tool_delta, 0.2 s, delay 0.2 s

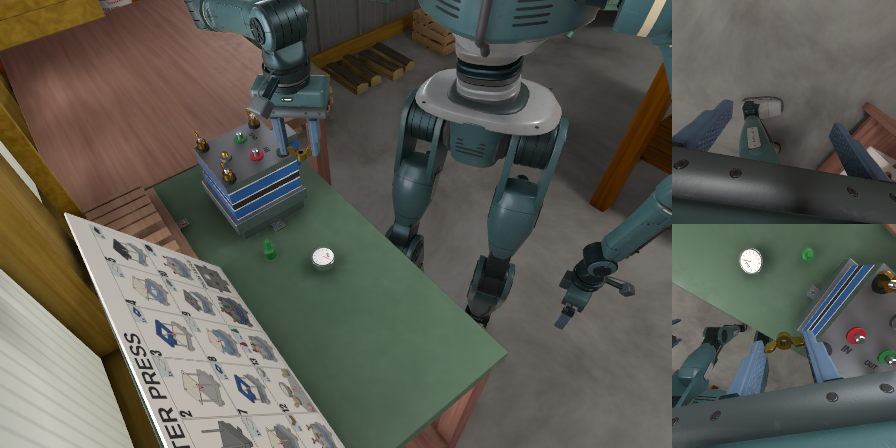R -95 474 586, 0 100 -1, -99 0 15, 43. L 521 1037 582, 0 100 1, -61 0 -80, 110. Camera 1533, -5 75 65, 100 7 0

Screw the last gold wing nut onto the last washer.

R454539484500499535490 L500500500
